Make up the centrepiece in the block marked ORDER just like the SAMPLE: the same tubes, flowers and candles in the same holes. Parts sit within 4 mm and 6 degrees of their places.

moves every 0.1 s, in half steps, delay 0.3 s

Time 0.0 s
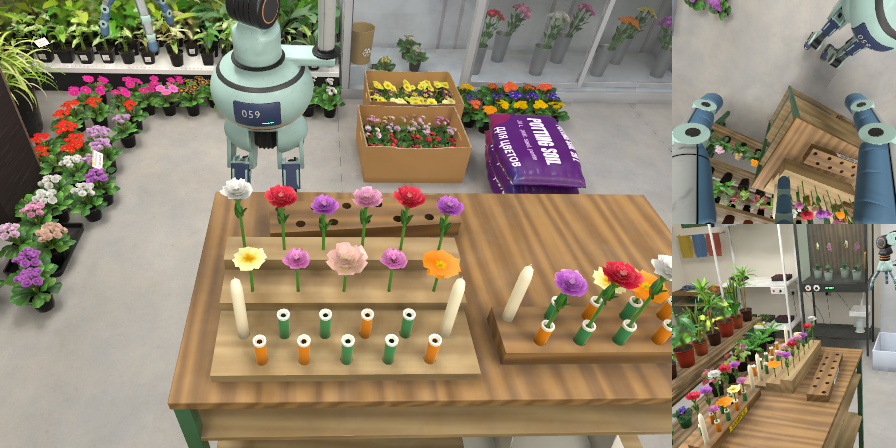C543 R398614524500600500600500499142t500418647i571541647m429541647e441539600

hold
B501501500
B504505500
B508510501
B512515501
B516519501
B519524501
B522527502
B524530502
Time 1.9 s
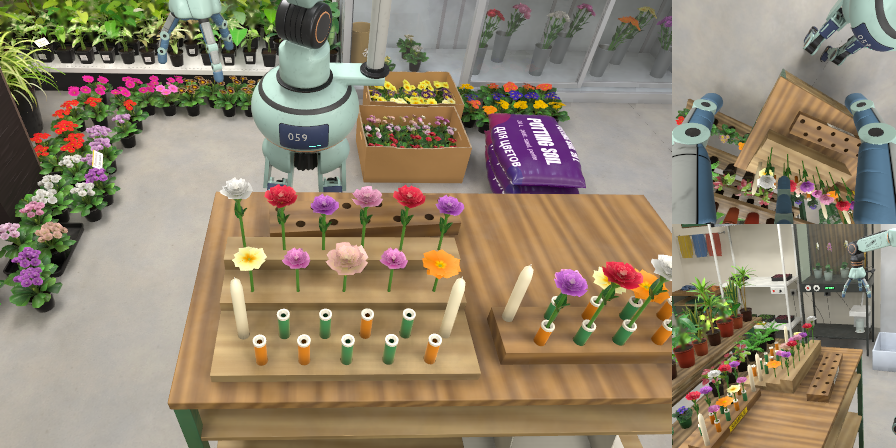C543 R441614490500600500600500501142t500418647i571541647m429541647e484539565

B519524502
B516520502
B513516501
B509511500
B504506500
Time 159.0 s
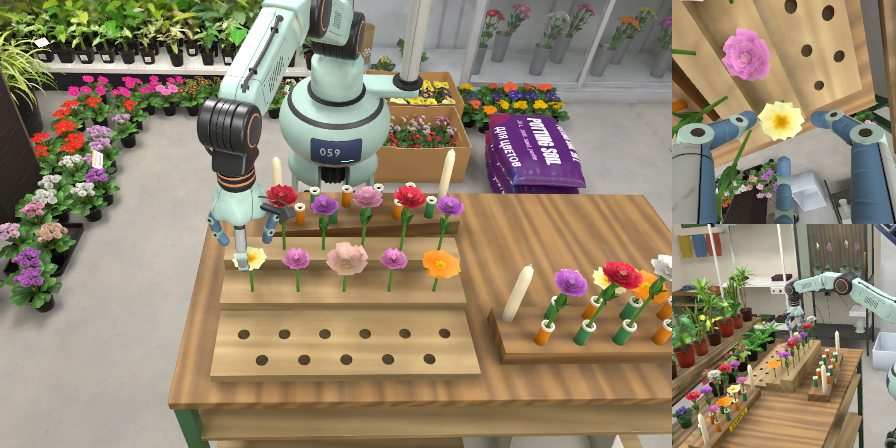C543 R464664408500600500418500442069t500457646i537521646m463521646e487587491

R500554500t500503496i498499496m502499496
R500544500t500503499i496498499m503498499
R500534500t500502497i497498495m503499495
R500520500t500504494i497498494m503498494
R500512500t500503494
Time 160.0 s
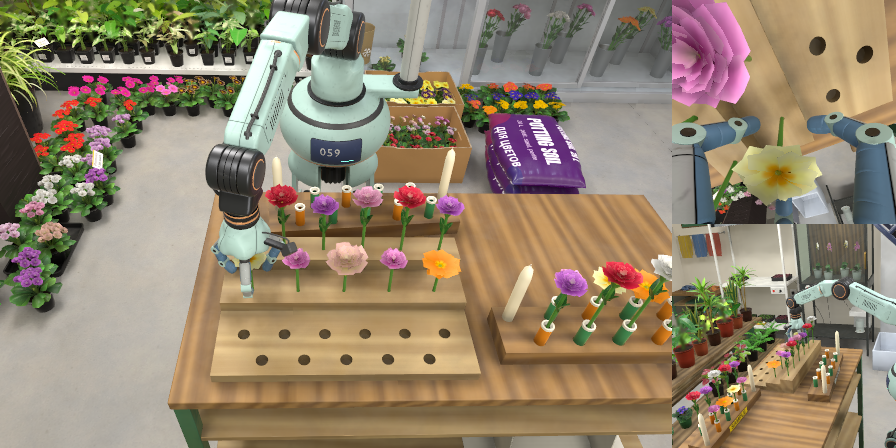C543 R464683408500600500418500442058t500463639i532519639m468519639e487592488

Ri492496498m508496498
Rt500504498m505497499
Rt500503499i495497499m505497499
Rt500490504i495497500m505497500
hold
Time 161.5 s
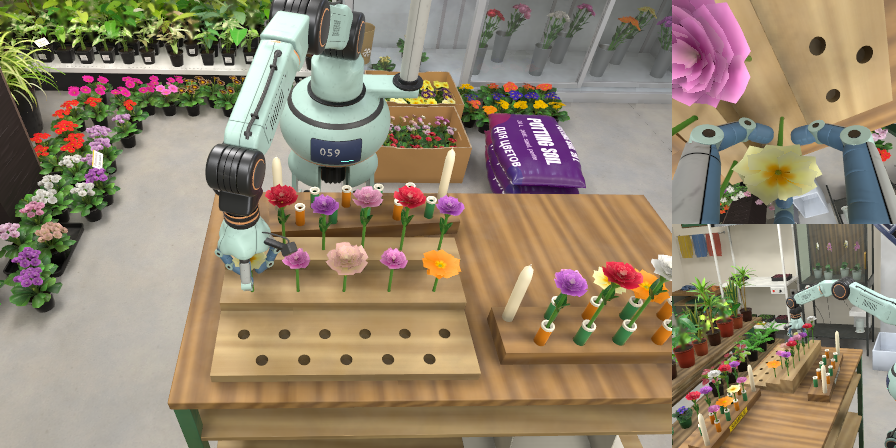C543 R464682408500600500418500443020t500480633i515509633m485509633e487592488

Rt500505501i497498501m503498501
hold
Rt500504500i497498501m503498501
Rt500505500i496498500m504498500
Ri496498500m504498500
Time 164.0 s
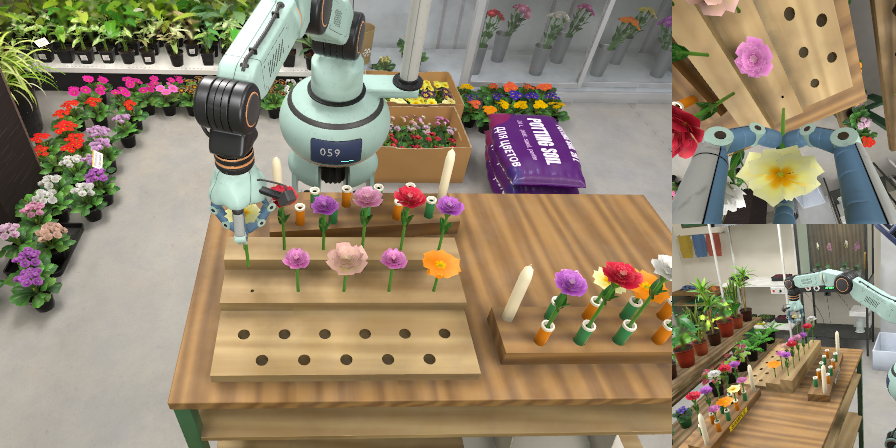C543 R464648408500600500418499442002t500489632i507504632m493504632e488584492

R538414555
R548436571
R557456582
R562482589
R562502589502502501500
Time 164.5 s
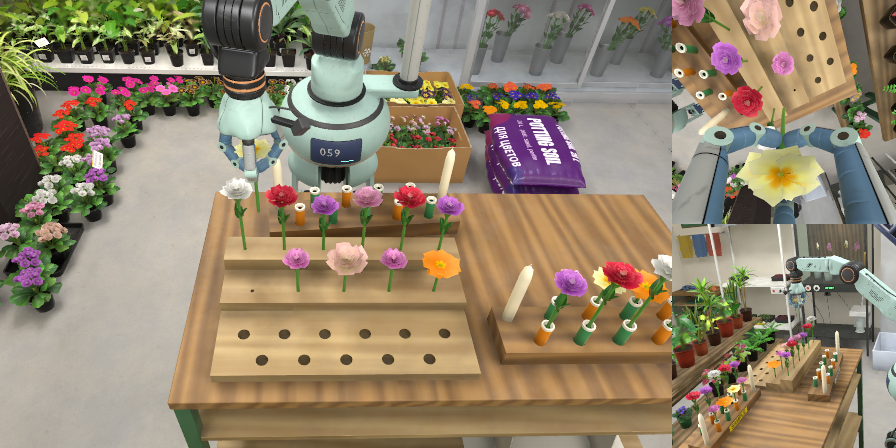C543 R473624420500600499418500443002t500489632i507504632m493504632e493566505

R562518589
R561530586
R560540585501502498500
R557546582
R555552581
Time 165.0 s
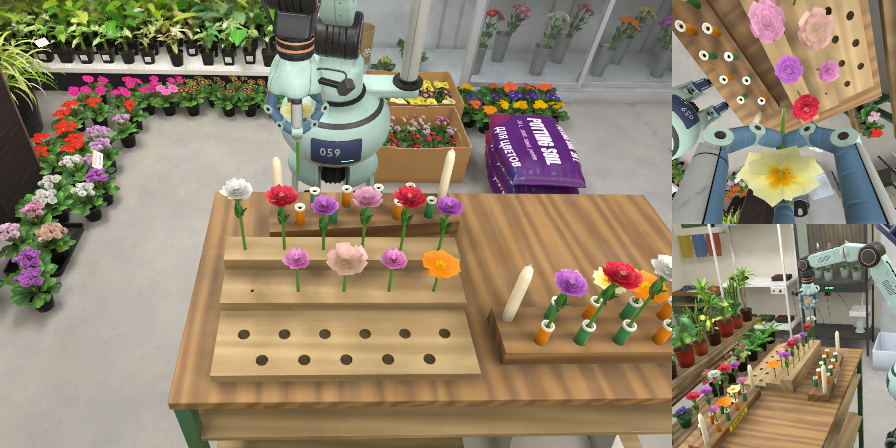C543 R490625444499600500417499444002t500489632i507504632m493504632e503547529

R554556578
R554562574
R549568569
R538568555501502498500
R528562540
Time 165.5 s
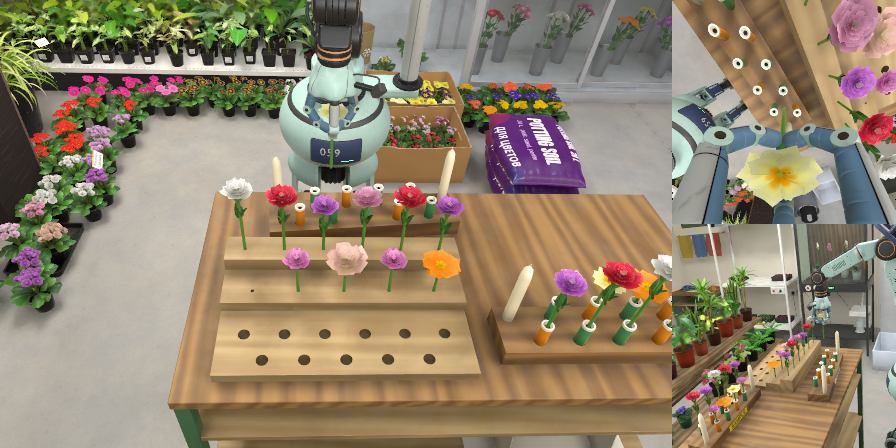C543 R505640465500600499417499445002t500489632i507504632m493504632e508540545

R516548523i498499499m503497497
R507534510
R502518501500500500500
hold
R500502500
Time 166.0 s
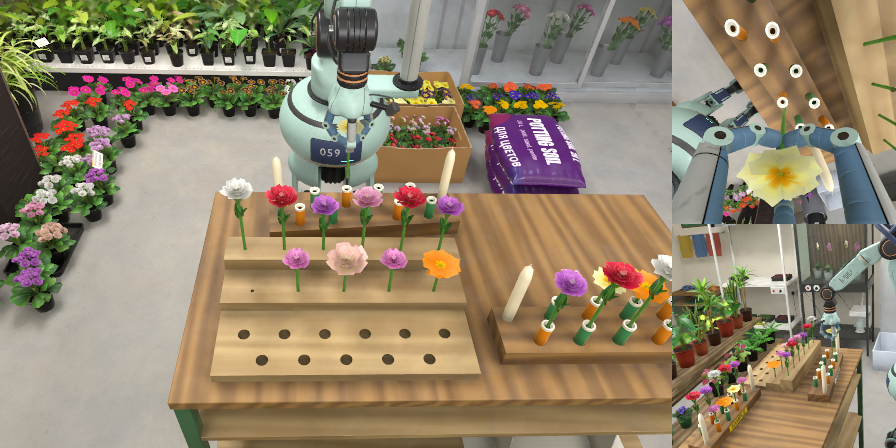C543 R512655475500600500416500445002t500489632i507504632m493504632e509540546

hold
R500500500
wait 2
R500510500503500499500
R498518499505500498500
R499520497
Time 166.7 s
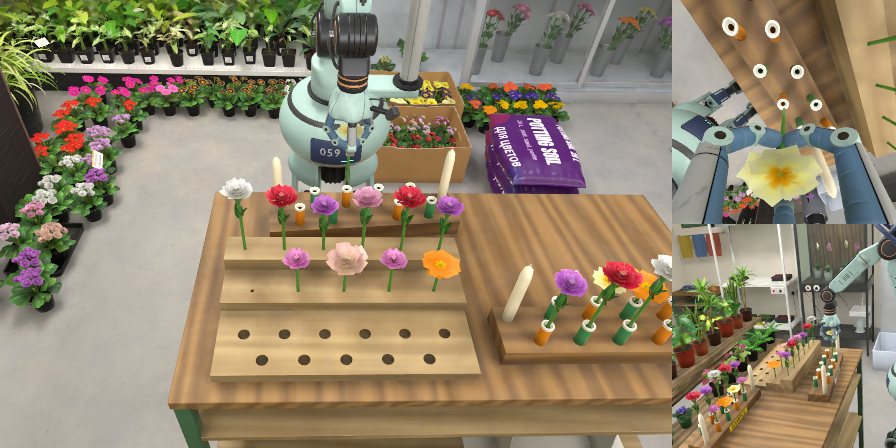C543 R512656475500600500416500445002t500489632i507504632m493504632e509540546

R501516498501500498500
R500512500
R500510500
R500512500
R500514500
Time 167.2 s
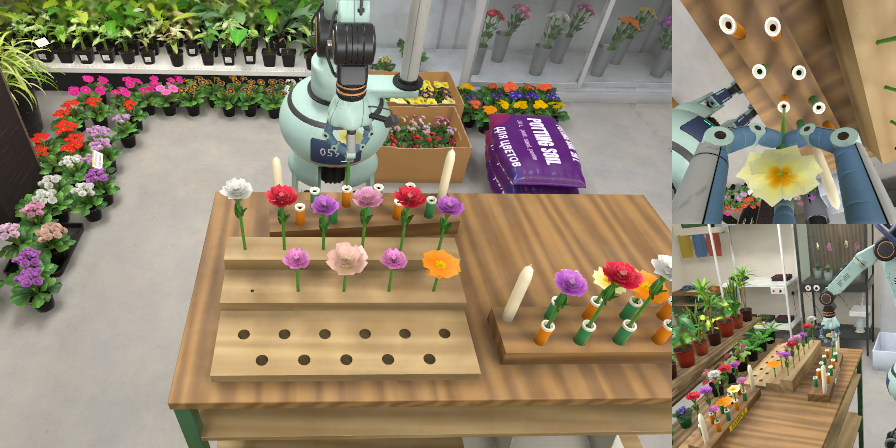C543 R512660475502600502416503445002t500489632i507504632m493504632e509542541

R500516500
R500522500
R500530500
R499538502
R499542502496500500500
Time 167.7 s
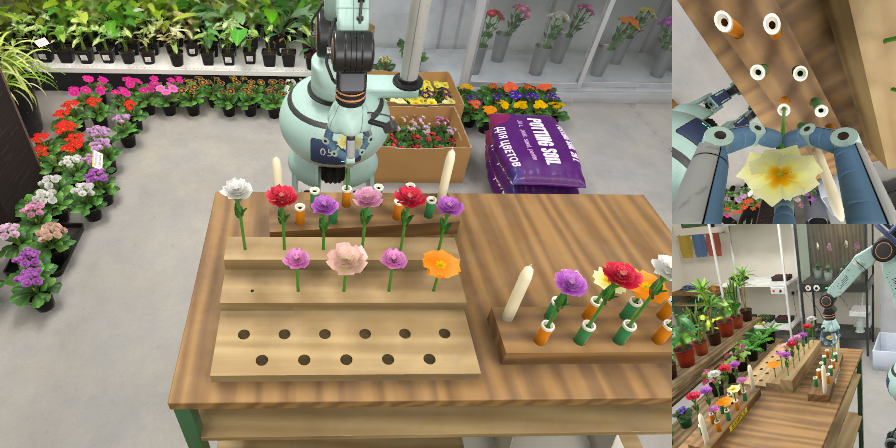C543 R512664475502600502416503445002t500489632i507504632m493504632e509543538

R501542503494500499500
R501538503494500499500
R499534502496500500500
R500522500
R500514500498500499500
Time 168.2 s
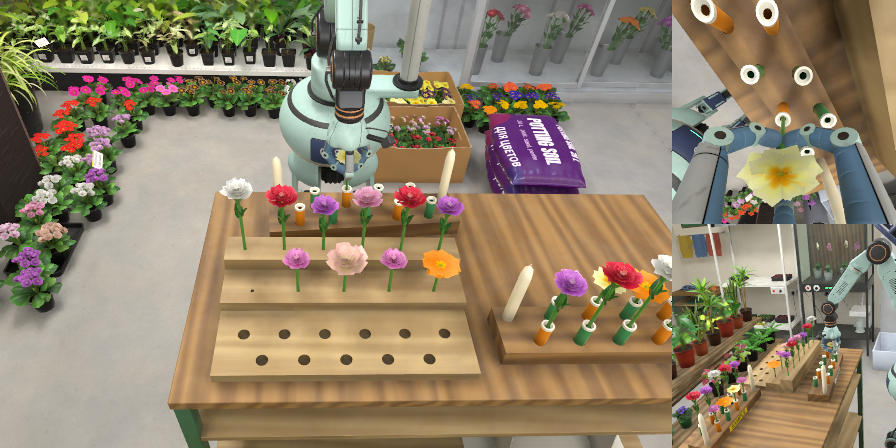C543 R512674475502600500416501445002t500489632i507504632m493504632e509545532

R500508500
R500504500i499499500
hold
hold
Rm502497498
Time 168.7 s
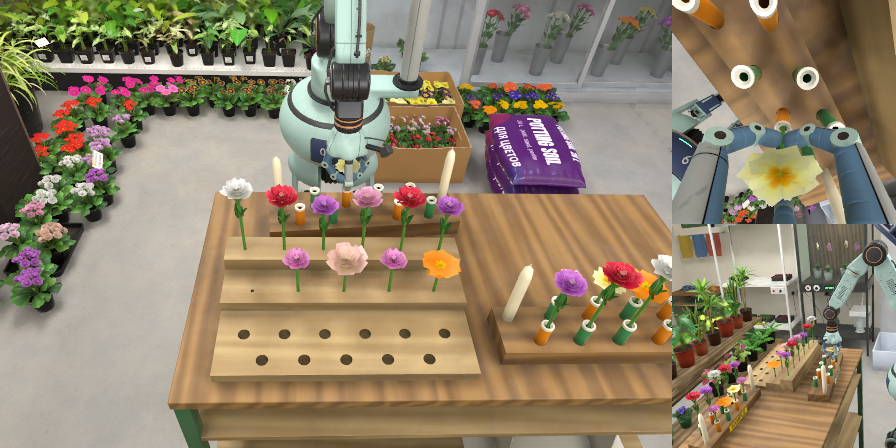C543 R512679475502600498416500445002t500489632i507504632m493504632e509547530

Rt500501500i499500500m501499500
Rt500499500i501501500m499501500
Rt500497500i503502500m497502500
Rt500494500i505503500m495503500
Rt500483500i516509500m484509500
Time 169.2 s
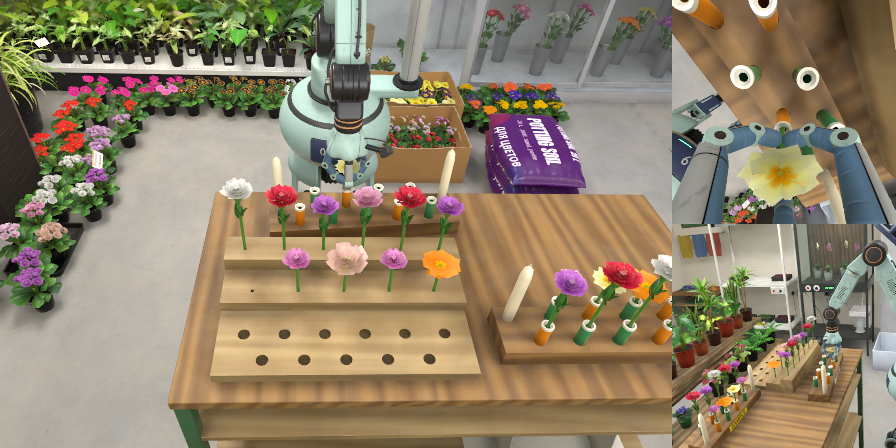C543 R512679475502600497416500445003t500488633i507504632m493504633e509547530

Rt500483501i517509500m483509500
Rt500488501
Rm493504500
hold
Rt500496502i507505507m493504507
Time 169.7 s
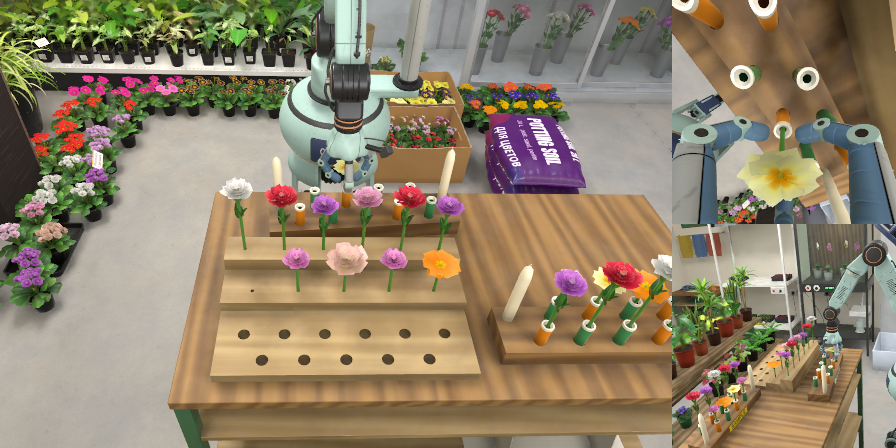C543 R512679475502600497416500445039t500471633i523513632m477513632e509546530

R500494500t500493506i508505508m492505508
R500486500t500495504i505504505m494503505
R500484500t500487510i511506509m490506508
R500488500t500490508m491505507
hold
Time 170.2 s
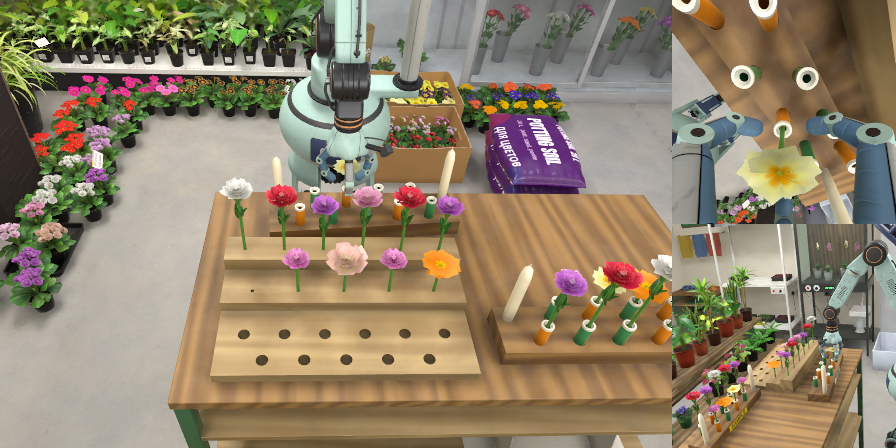C543 R512678475502600497416500445058t500464638i532519639m468519639e509546531

Rt500497502
Rm500500501
hold
Rt500499500
R500488500
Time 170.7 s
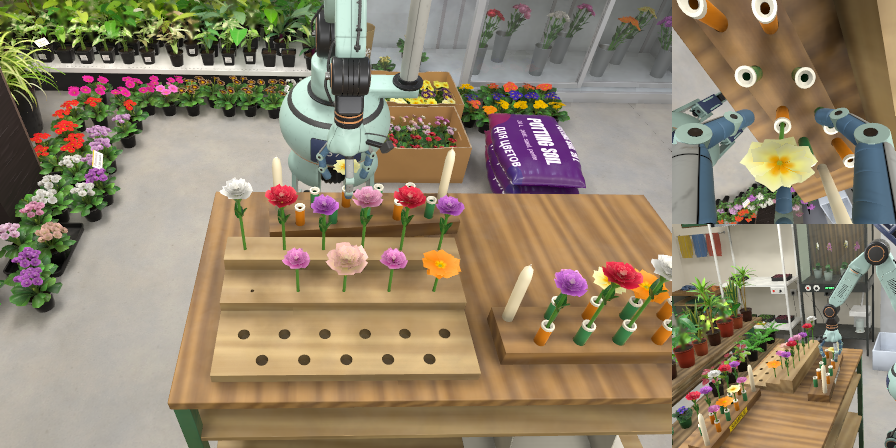C543 R512676475502600497416500445078t500454646i541524646m459524646e509545532

R500468500
R499442502t500505498i496498499m504498498
R499422502
R498416495t500505496i496498498m504498497
R494426484t500503499i497498500m502499500
